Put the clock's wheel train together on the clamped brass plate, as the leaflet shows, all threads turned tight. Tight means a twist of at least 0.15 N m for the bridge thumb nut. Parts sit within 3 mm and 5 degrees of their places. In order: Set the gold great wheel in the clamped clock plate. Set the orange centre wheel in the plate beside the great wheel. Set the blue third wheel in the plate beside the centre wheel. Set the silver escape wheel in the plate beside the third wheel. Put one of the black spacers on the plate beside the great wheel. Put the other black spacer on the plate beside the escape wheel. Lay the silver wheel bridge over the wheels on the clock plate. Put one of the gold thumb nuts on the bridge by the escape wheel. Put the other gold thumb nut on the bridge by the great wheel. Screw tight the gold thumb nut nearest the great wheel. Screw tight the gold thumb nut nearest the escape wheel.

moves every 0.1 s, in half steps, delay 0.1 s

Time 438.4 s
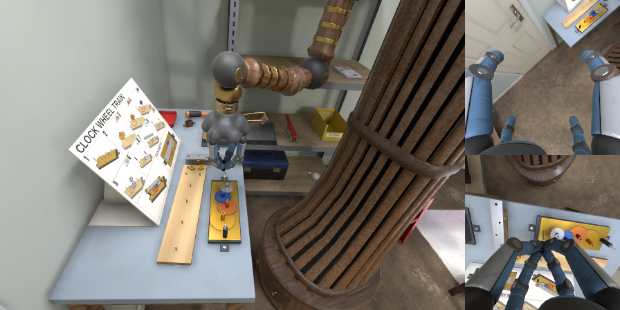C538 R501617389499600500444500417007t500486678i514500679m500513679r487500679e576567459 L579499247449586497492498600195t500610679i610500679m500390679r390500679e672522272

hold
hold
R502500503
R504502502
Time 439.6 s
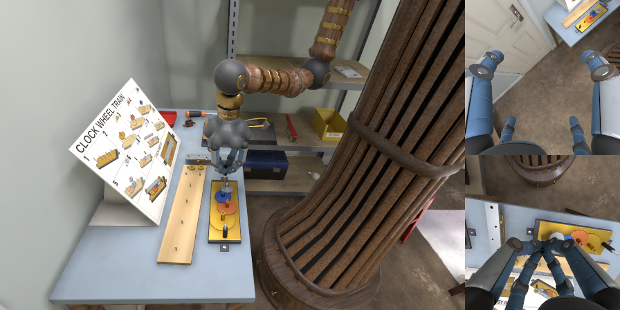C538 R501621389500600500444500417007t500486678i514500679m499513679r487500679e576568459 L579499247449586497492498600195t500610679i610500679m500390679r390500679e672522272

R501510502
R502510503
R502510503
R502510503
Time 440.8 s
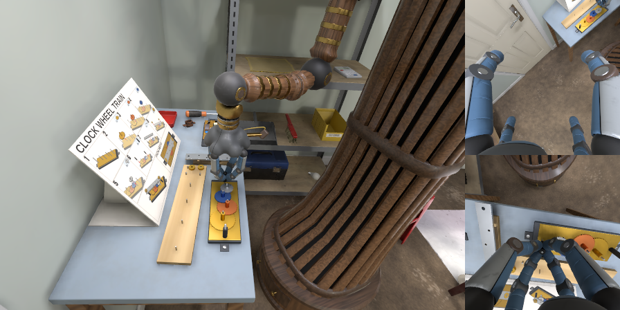C538 R501628389500600500444500417007t500486678i514500679m499513679r486500679e578568459 L579499247449586497492498600195t500610679i610500679m500390679r390500679e672522272

R502510503
R502510503
R502510503
R502510503
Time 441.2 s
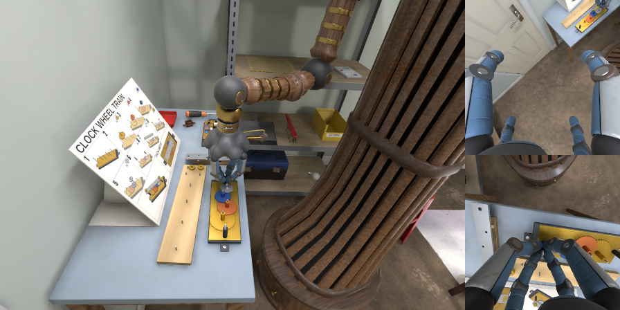C538 R501631389500600500444500417007t500486678i514500679m499513679r487500679e578568459 L579499247449586497492498600195t500610679i610500679m500390679r390500679e672522272

R502508503
hold
hold
R502500503500498500500t500508496i488499493m501488493r511500494
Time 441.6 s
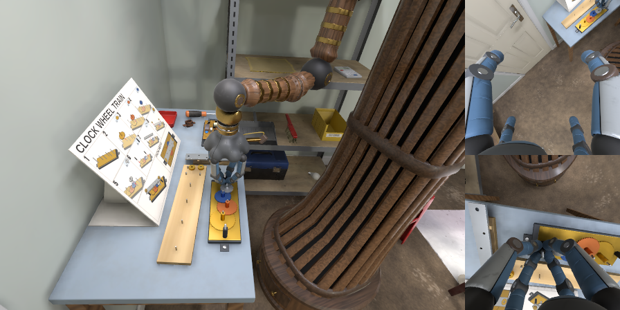C538 R501632389500600500444500417007t500486678i514500679m499513679r486500679e578568459 L579499247449586497492498600195t500610679i610500679m500390679r390500679e672522272

Rt500503499i495500498m500495498r504500498
R501498502t500499500i501500500m500501500r499500500
Rt500499500i501500500r499500500
Rt500498499i502500499m500501499r499500499
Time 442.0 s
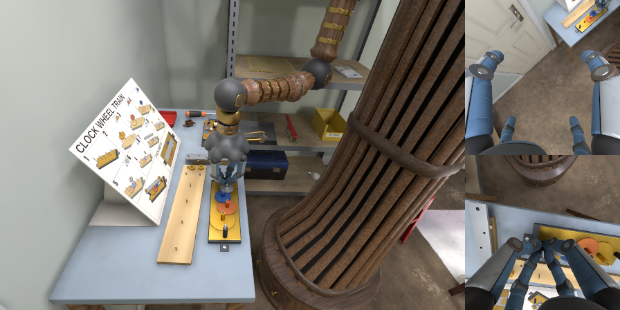C538 R501632389500600500444500417011t500484679i515500679m499515679r484500679e578568459 L579499247449586497492498600195t500610679i610500679m500390679r390500679e672522272

R501496502t500498499i502500499m500502499r498500499
R501492502t500495500i506500500m500506500r495500500
R501484504t500490500i511500500m501512500r489500500
R501466504t500485500i515500500m501516500r485500500
R501446504t500483500i517500500m500518500r482500500
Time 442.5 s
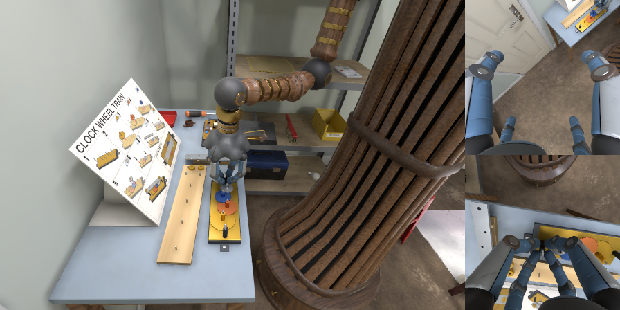C538 R501629389500600500444500417027t500476678i523500678m500523679r477500678e578568459 L579499247449586497492498600195t500610679i610500679m500390679r390500679e672522272

R496434515500490500500t500486501i516500501m500515501r484500501
R492436527500478500500r490500501
R489458540500460500500m500505500
R486484546502444499500
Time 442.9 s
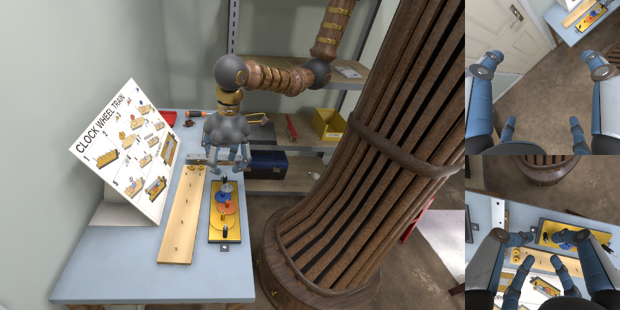C538 R500616392499600499455499411060t500460679i540500679m500540679r460500679e578568460 L579499247449586498492498600195t500610679i610500679m500390679r390500679e672522272

R488498548502438499500
R486500549500438500500
R486502549500440500500
R486506549500440500500
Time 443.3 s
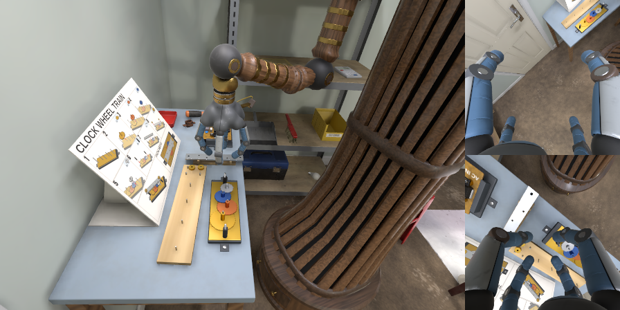C538 R496615403500600499501499400062t500459679i541500679m500541679r460500679e581568461 L579499247449586497492498600195t500610679i610500679m500390679r390500679e672522272

R486508549500438500500
R486510549501438502500
R486512549501438502500
R488516548500440500500
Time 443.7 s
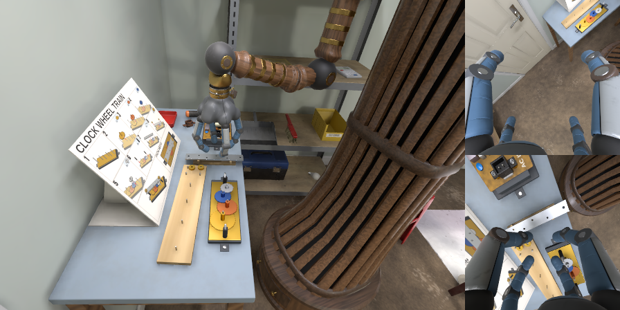C538 R493617414500600499547499412062t500459679i541500679m500541679r460500679e584568462 L579499247449586497492498600195t500610679i610500679m500390679r390500679e672522272

R490528541500452500500
R493540535501468502500
R495542521501484502500
R499538508
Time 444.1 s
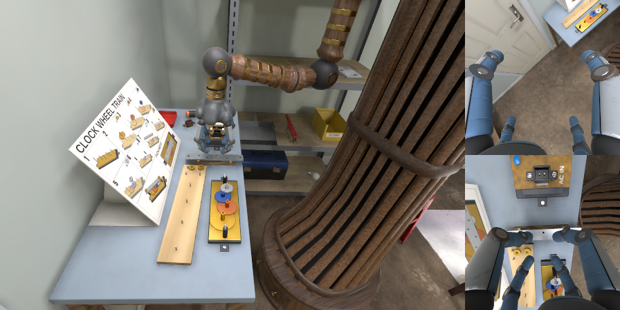C538 R491625422500600499573499431062t500459679i541500679m500541679r460500679e586568462 L579499247449586497492498600195t500610679i610500679m500390679r390500679e672522272

R501522504
hold
hold
hold
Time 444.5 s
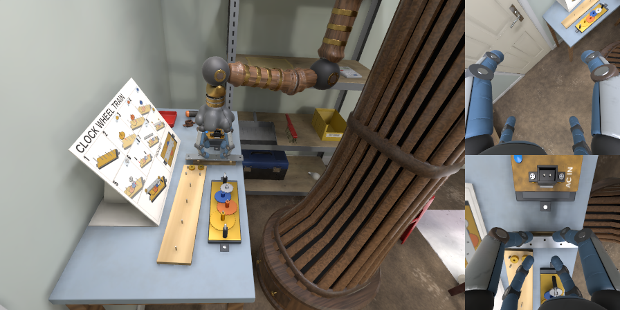C538 R490629422500600500573500432062t500459679i541500679m500541679r460500679e586568463 L579499247449586497492498600195t500610679i610500679m500390679r390500679e672522272

R501508502500498500500
R501518502
R501526502
R501530502
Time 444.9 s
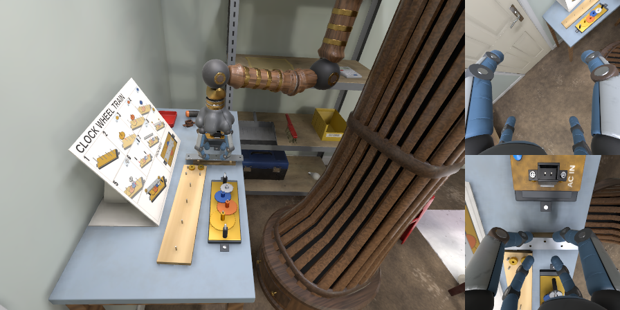C538 R491632422500600500574500432062t500459679i541500679m500541679r460500679e586568463 L579499247449586497492498600195t500610679i610500679m500390679r390500679e672522272

R500524503
R501514504
R502506503
hold
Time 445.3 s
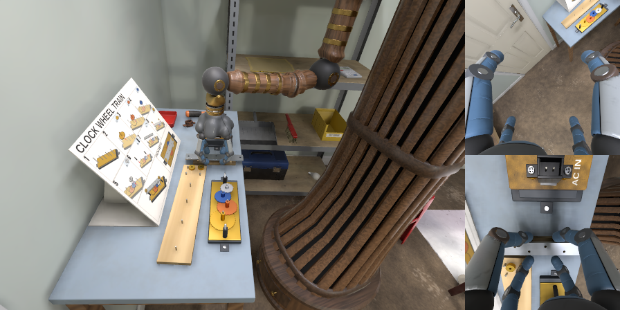C538 R490636422500600500574500432062t500459679i541500679m500541679r460500679e586568463 L579499247449586497492498600195t500610679i610500679m500390679r390500679e672522272

hold
hold
Rt500506500i494500500m500495500r506500500
hold
Rt500506500i494500500m500495500r506500500
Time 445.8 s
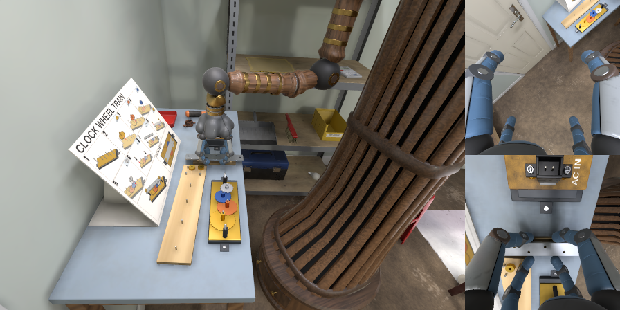C538 R491636422500600500574500432054t500464679i537500679m500538679r463500679e587568463 L579499247449586497492498600195t500610679i610500679m500390679r390500679e672522272

Rt500506500i494500500m500495500r506500500
Rt500501499i494500499m500495500r501500499
Rt500503499i496500498m500497499r504499498
Rt500507497i491500496m501491496r511499495
Rt500512495i485501493m501485493r518499493
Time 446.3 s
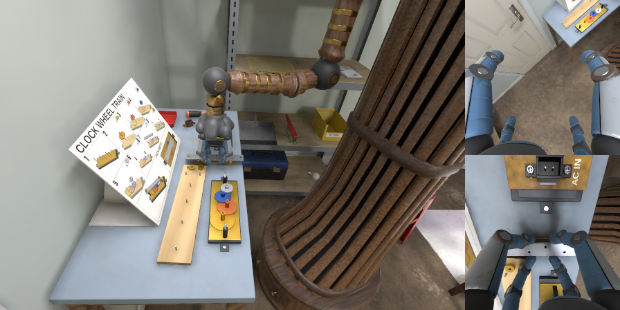C538 R491636422500600500574500432048t500466679i533500679m499534679r466501679e587568463 L579499247449586497492498600195t500610679i610500679m500390679r390500679e672522272

Rt500513494i483501492m501483492r519498492
Ri485503493m502486494
Ri486505494m504487494r516494493
Ri487506494r516493493
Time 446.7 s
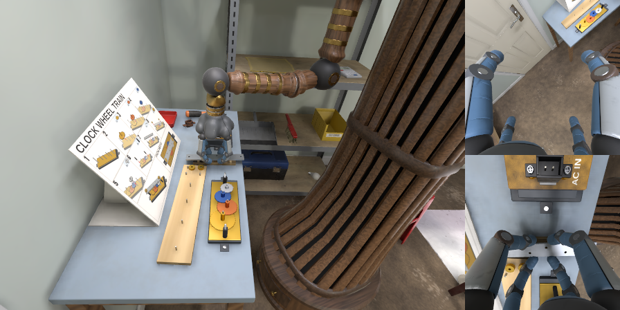C538 R491636422500600500574500432041t500470678i530497677m497531677r469504678e587568463 L579499247449586497492498600195t500610679i610500679m500390679r390500679e672522272

Rr516492493
R501486502
R501462502i487507494m505488494r516491492
R500438500
R502420496i487508494m506488494r516490492
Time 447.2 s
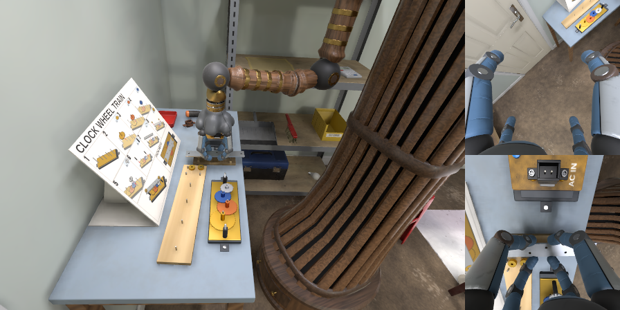C538 R491629422500600500574500432041t500469678i530498677m497531677r469503678e586568463 L579499247449586497492498600195t500610679i610500679m500390679r390500679e672522272

R505424479500512500500
R509446457500534500500i487509494r516488492
R512468440502552499500
R514484434500558497500
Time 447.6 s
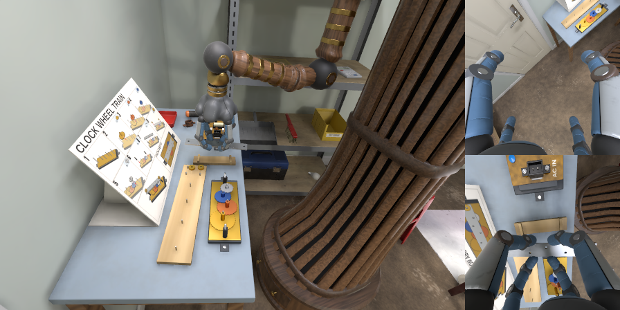C538 R492616413499600500556501417042t500469678i530498677m497531677r469503678e582568462 L579499247449586497492498600195t500610679i610500679m500390679r390500679e672522272

R515492428499560498500m507487494r516488492
R516494425498560501500
R517496427498560501500i487510494m508488494
R517498427497560500500
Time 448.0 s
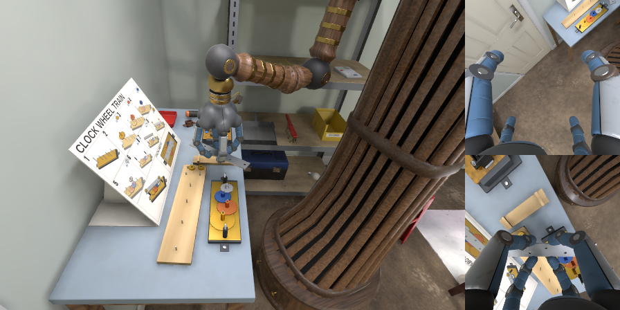C538 R496615396500600501512501401042t500469678i530498677m497531677r469503678e575567459 L579499247449586497492498600195t500610679i610500679m500390679r390500679e672522272

R516500425497562500500e455492488
R517504424497562500500
R514506429497560500500i487510494m509487494
R516506430497560500500
